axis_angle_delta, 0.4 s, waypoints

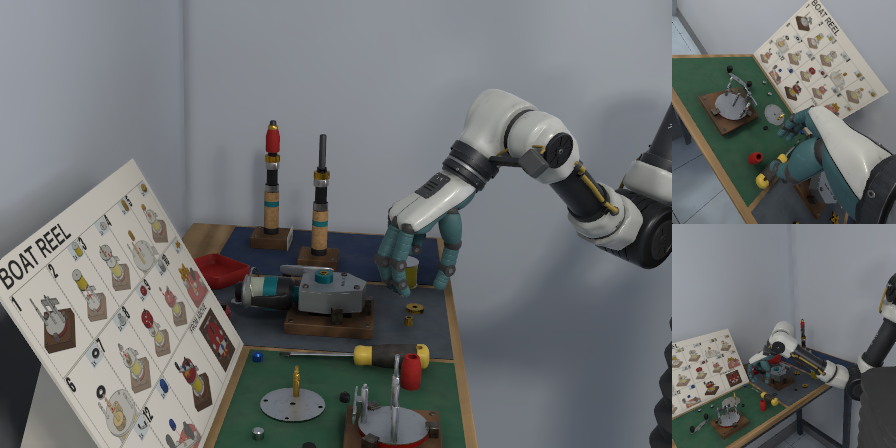R 487 -284 948, 0 0 -100, 96 -28 0, 39, tips 15 20 125, 24 74 125, 6 74 125, -10 40 66, -22 39 59. Base. Camera 1191 399 1334, -60 -73 -31, -78 62 4

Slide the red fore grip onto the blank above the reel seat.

position: -0.1 -1.0 -8.1; rotation: -0.01 -0.02 1.00 14.0; thumb: 0.0 0.0 0.0; index: 0.0 0.0 0.0; middle: 0.0 0.0 0.0; ring: 0.0 0.0 0.0; little: 0.0 0.0 0.0
base: 0.0 0.0 0.0
